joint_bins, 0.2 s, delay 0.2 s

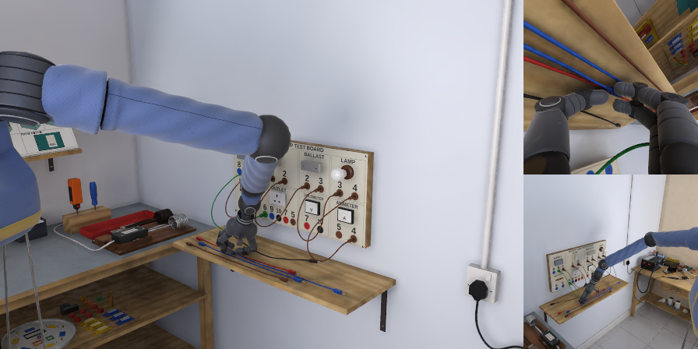R joints 69 50 -101 77 -30 3 12, 912 -362 831, 39 38 -84, -29 92 28, 6, tips 0 -15 159, 15 14 160, -15 14 161. Torso joints 887. Base. Camera -831 -1059 1577, 92 31 -24, 32 -95 -1

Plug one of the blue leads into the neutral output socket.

128 128 128 128 128 128 128 0 128 127 128 128 130 128 128 125 128 128 128 128 128
